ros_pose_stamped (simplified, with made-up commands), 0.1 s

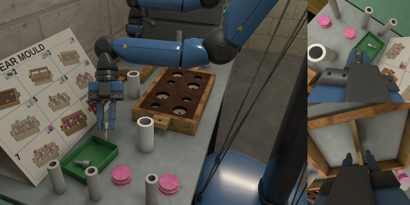R 619 -211 78, 0 0 -100, -12 -99 0, 44. L 515 407 100, -17 63 -76, 96 27 1, 21. Base. Camera 248 925 555, 20 -81 -55, -97 -24 0
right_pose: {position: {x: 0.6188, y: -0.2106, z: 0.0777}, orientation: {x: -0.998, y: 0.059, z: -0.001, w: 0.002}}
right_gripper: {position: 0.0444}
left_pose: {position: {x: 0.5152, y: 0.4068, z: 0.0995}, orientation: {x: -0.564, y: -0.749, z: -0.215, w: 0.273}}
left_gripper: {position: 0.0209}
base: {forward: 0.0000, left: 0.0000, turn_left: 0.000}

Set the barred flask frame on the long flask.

left_pose: {position: {x: 0.5308, y: 0.4326, z: 0.0840}, orientation: {x: -0.574, y: -0.728, z: -0.233, w: 0.293}}
left_gripper: {position: 0.0000}
base: {forward: 0.0001, left: -0.0001, turn_left: 0.000}
